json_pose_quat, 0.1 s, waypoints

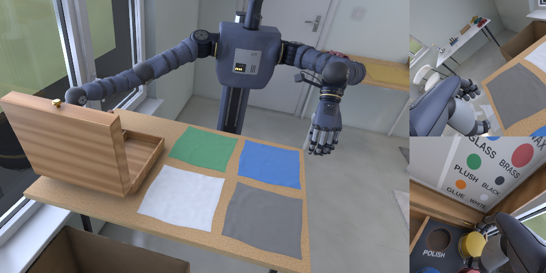R 646 -670 882, 0 0 -100, 87 -49 0, 47, tips 14 13 125, 24 74 125, 6 75 125, -10 43 56, -22 42 51. L 701 160 1084, 0 0 -100, -98 21 0, 56, tips 15 -12 124, 21 -82 126, 4 -82 125, -12 -83 122, -28 -85 109. Base. Camera 1401 -193 1569, -81 2 -58, -4 99 9
{"right": {"position": [0.646, -0.670, 0.882], "rotation": [0.001, 0.863, 0.506, 0.001], "gripper": 0.047, "thumb": [0.014, 0.013, 0.125], "index": [0.024, 0.074, 0.125], "middle": [0.006, 0.075, 0.125], "ring": [-0.010, 0.043, 0.056], "little": [-0.022, 0.042, 0.051]}, "left": {"position": [0.701, 0.160, 1.084], "rotation": [0.000, -0.628, 0.778, 0.000], "gripper": 0.056, "thumb": [0.015, -0.012, 0.124], "index": [0.021, -0.082, 0.126], "middle": [0.004, -0.082, 0.125], "ring": [-0.012, -0.083, 0.122], "little": [-0.028, -0.085, 0.109]}, "base": [0.000, 0.000, 0.000]}

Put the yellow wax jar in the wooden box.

{"right": {"position": [0.646, -0.669, 0.882], "rotation": [0.000, 0.864, 0.503, 0.000], "gripper": 0.032, "thumb": [0.014, 0.015, 0.125], "index": [0.023, 0.074, 0.125], "middle": [0.006, 0.074, 0.125], "ring": [-0.010, 0.043, 0.055]}, "left": {"rotation": [0.000, -0.629, 0.778, 0.000], "thumb": [0.015, -0.011, 0.124], "index": [0.021, -0.082, 0.125], "middle": [0.004, -0.083, 0.125], "little": [-0.027, -0.085, 0.109]}}
